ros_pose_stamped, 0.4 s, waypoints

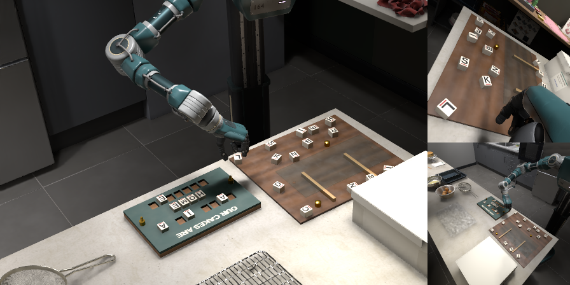R 431 -229 95, 1 1 -100, 6 100 1, 25, tips 15 19 124, 15 75 126, 6 43 74, -10 40 66, -21 39 59. Base. Camera 1990 -693 1268, -80 21 -57, 30 95 -7
pose: {position: {x: 0.4308, y: -0.2293, z: 0.0948}, orientation: {x: 0.031, y: 0.999, z: 0.003, w: 0.004}}
gripper: {position: 0.0250}
thumb: {thumb_x: 0.0147, thumb_y: 0.0191, thumb_z: 0.1240}
index: {index_x: 0.0150, index_y: 0.0747, index_z: 0.1256}
middle: {middle_x: 0.0059, middle_y: 0.0434, middle_z: 0.0741}
ring: {ring_x: -0.0098, ring_y: 0.0401, ring_z: 0.0658}
little: {little_x: -0.0214, little_y: 0.0390, little_z: 0.0592}
base: {forward: 0.0000, left: 0.0000, turn_left: 0.000}

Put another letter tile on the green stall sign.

pose: {position: {x: 0.4168, y: -0.1401, z: 0.0930}, orientation: {x: -0.197, y: 0.980, z: 0.000, w: 0.003}}
gripper: {position: 0.0247}
thumb: {thumb_x: 0.0148, thumb_y: 0.0198, thumb_z: 0.1240}
index: {index_x: 0.0149, index_y: 0.0740, index_z: 0.1256}
middle: {middle_x: 0.0059, middle_y: 0.0438, middle_z: 0.0741}
ring: {ring_x: -0.0098, ring_y: 0.0401, ring_z: 0.0659}
little: {little_x: -0.0210, little_y: 0.0390, little_z: 0.0589}
base: {forward: -0.0005, left: -0.0003, turn_left: 0.000}
